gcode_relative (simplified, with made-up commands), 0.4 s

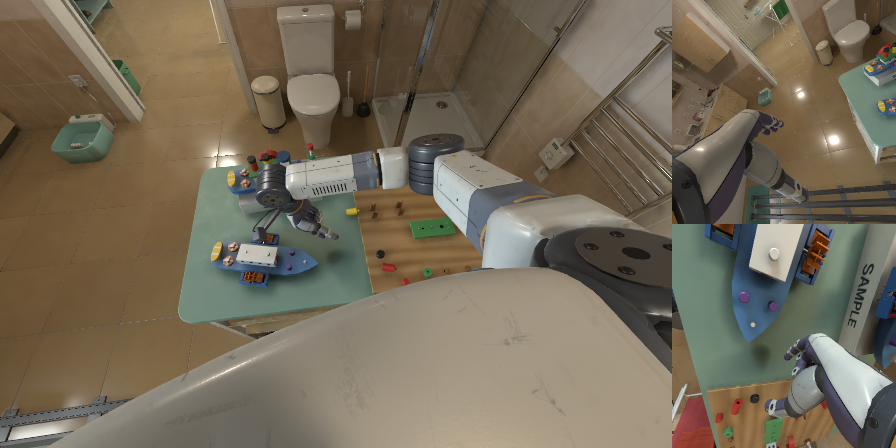R 414 -127 91, -54 -64 -55, 56 22 -80, 47, tips 15 4 124, 14 89 125, 6 43 74, -10 40 66, -21 39 60. L 338 506 532, 0 0 -100, -100 0 0, 96, tips 15 12 123, 21 -106 124, 4 -106 125, -13 -107 122, -28 -104 102. Base. Head -23 60. Camera 111 -26 707, 46 -19 -87, -39 -92 0

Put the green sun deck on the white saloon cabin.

T1 G91 G1 X-9.5 Y-42.5 Z0.4 A8.5 B14.4 C17.3 S46.8
